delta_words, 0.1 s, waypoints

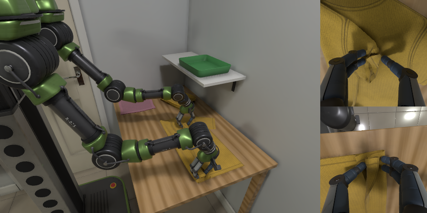R 162 650 482, -17 98 -6, -92 -18 -34, 34, tips 0 -26 145, 12 25 147, -12 25 147. L 135 649 839, -7 100 -3, 94 7 33, 34, tips 0 26 146, 12 -25 147, -12 -26 147. Base. Camera 1457, -2 52 85, 100 3 0

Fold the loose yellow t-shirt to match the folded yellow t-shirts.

R right 8 away 2 open 1t500500500i500501500m500501500 L right 9 away 3t500500500i500499500m500500500
